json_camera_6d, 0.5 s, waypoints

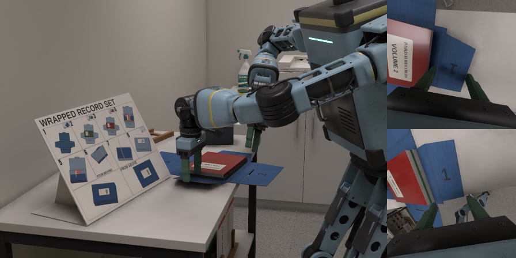R 209 63 1912, -18 97 -18, 38 24 89, 70. L -4 135 1626, 3 96 27, -42 26 -87, 70. Base. Camera 564, -1 -97 -24
{"right": {"position": [0.209, 0.063, 1.912], "rotation": [-0.907, -0.092, 0.412, 0.381, 0.240, 0.893], "gripper": 0.070}, "left": {"position": [-0.004, 0.135, 1.626], "rotation": [0.907, 0.089, -0.411, -0.420, 0.256, -0.871], "gripper": 0.070}, "base": [0.000, 0.000, 0.000]}

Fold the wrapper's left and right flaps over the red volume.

{"right": {"position": [0.209, 0.063, 1.912], "rotation": [-0.907, -0.091, 0.412, 0.381, 0.240, 0.893], "gripper": 0.070}, "left": {"position": [-0.004, 0.132, 1.625], "rotation": [0.908, 0.092, -0.410, -0.414, 0.359, -0.836], "gripper": 0.070}, "base": [0.000, 0.000, 0.000]}
